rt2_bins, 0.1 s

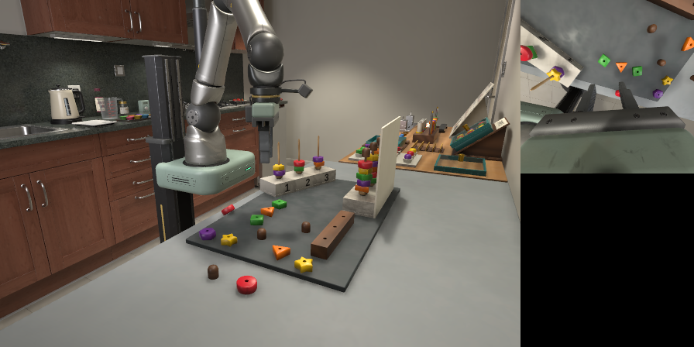R 411 -240 141, -1 1 -100, 35 -93 -1, 42. Base. Camera 761 -892 314, -47 84 -28, 87 49 -2

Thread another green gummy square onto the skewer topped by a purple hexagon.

0 130 118 120 128 128 132 157 128 128 128
